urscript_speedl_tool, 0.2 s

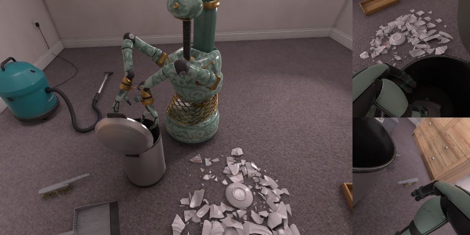R -340 727 887, 0 100 0, -69 0 -72, 81, tips 13 -10 103, 18 89 104, 3 90 105. L -178 708 718, -50 81 -32, -87 -45 22, 40, tips 13 -13 104, 18 -65 105, 3 -66 106. Camera 1089, -2 68 74, 100 3 0

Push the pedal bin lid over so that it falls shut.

speedl(in_tool([0.000, 0.000, 0.000, 0.00, 0.00, 0.00]), a=5) # right
rq_move(0) # right
set_thumb([0.000, 0.000, 0.000]) # right
set_index([0.000, 0.000, 0.000]) # right
set_middle([0.000, 0.000, 0.000]) # right
speedl(in_tool([0.000, 0.000, 0.000, 0.00, 0.00, 0.00]), a=5) # left
rq_move(129) # left
set_thumb([0.000, 0.000, 0.000]) # left
set_index([0.000, 0.000, 0.000]) # left
set_middle([0.000, 0.000, 0.000]) # left
